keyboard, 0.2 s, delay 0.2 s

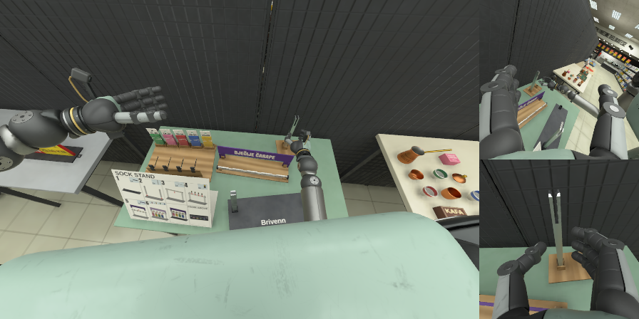R 293 649 535, 6 30 95, 100 -2 -6, 40, tips 0 -30 145, 23 28 146, 0 28 146, -23 28 147. L -198 269 315, 92 7 39, 39 -37 -84, 126, tips 0 76 145, 23 -74 147, 0 -74 147, -23 -74 147. Base. Head -6 59. Camera 867, 0 86 51, 100 0 0

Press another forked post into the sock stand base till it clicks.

R> d1 f7 w22 e1 x1
